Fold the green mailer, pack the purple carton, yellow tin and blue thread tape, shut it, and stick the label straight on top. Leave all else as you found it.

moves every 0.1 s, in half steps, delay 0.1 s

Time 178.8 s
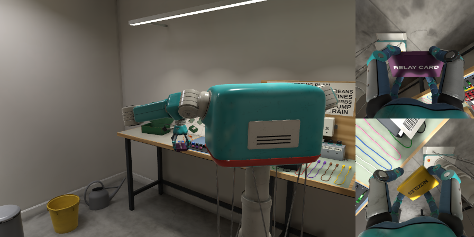C511 R627603607500600500437500423063t500462623i541500623m500538623r459500623e698538585 L502601593500600500422500563077t500546623i545500623m500455623r456500623e449547549

L501498502i482501497m506517497r513501498 B492550574
Li482501497m506517497 B493551567
R500498500 Lm506517497 B494553555
Lm506517497 B495554545
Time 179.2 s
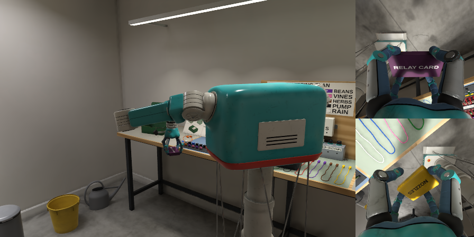C511 R613603610500600500449500414063t500462623i541500623m500538623r459500623e686538600 L492602578500600500414500550077t500546623i545500623m500455623r456500623e446547525

Rm500493499 Lt501490498m506517497 B497556530
L500496503m506517497 B498557516
R500498500 L500498503m506517497
R504498499 Lt501490499m506517497
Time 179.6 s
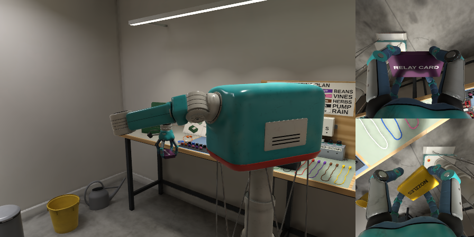C511 R603603613500600500458500409063t500462623i541500623m500538623r459500623e676538611 L486602569500600500409500542077t500546623i545500623m500455623r456500623e446547509

Lt501490499m506517497 B500559490
Lt501490499m506517497 B501558499
Lt501490499m506517497 B503558496
Lt501490499m506517497 B505559485
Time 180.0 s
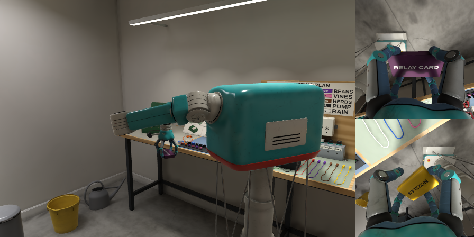C511 R601602614500600500460500409063t500462623i541500623m500538623r459500623e674538613 L485601568500600500408500540077t500546623i545500623m500455623r456500623e445547509

R504498502 Lt501490499m506517497 B506559484
Lt501490499m506517497 B507559483
Lt501490499m506517497 B507559482
Lt501490499m506517497 B507560483
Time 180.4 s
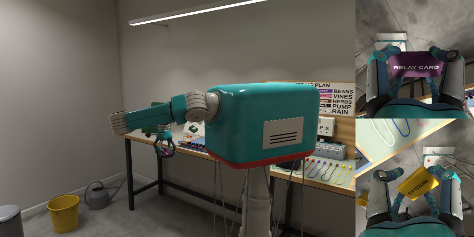C511 R598603618500600500461500408063t500462623i541500623m500538623r459500623e671537619 L482601571500600500408500539077t500546623i545500623m500455623r456500623e444547509

Lt501490499m506517497 B508560483
Rm500493500 Lt501490499m506517497 B508560483
Lt501490499m506517497 B508560483
Lt501490499m506517497 B508560483
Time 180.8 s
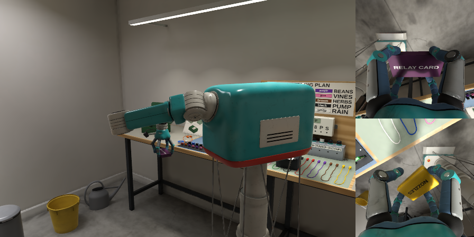C511 R595603623500600500462500407063t500462623i541500623m500538623r459500623e668537624 L480602574500600500407500537077t500546623i545500623m500455623r456500623e443547512

Lt501490499m506517497 B507560483
Rm500493499 Lt501490499m506517497 B506560483
Lt501490499m506517497 B505560482
Lt501490499m506517497 B504560481
